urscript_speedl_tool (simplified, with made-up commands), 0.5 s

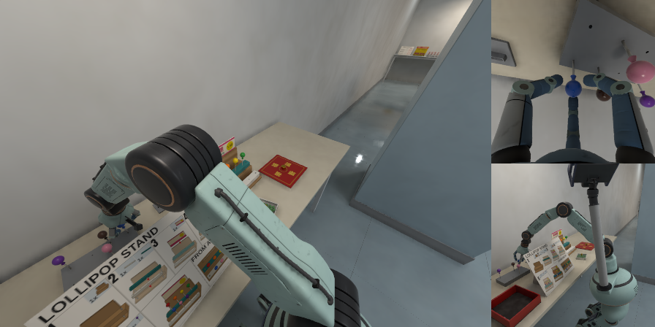R -472 573 341, -39 90 16, -76 -22 -61, 37, tips 0 -27 146, 23 13 146, -23 14 146. Base. Camera 670, 0 63 77, 100 0 0

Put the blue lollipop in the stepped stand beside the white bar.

speedl(in_tool([0.000, 0.000, 0.000, 0.00, 0.00, 0.00]), a=5)
rq_move(216)
set_thumb([0.000, 0.018, 0.000])
set_index([-0.010, -0.007, 0.000])
set_middle([0.015, -0.010, 0.000])
set_base([0.000, 0.000, 0.000])
